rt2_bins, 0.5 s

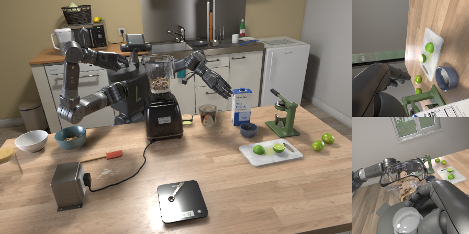R 286 -331 1292, -24 76 -60, 94 35 7, 43, tips 15 19 124, 24 76 125, 7 78 126, -10 43 56, -22 42 51. L 656 -3 1104, 54 51 -67, -69 73 0, 96, tips 16 12 123, 21 -104 125, 4 -106 126, -13 -107 122, -27 -102 104. Camera 1213 -1174 1628, -53 72 -45, 82 57 -5

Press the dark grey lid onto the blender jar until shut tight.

0 128 185 198 134 133 91 180 128 128 128 128 128 128 128 128 128 128 128 128 128 128 128 128 128 128 128 128 128 0 128 128 128 128 128 128 128 128 128 128 128 128 128 128 128
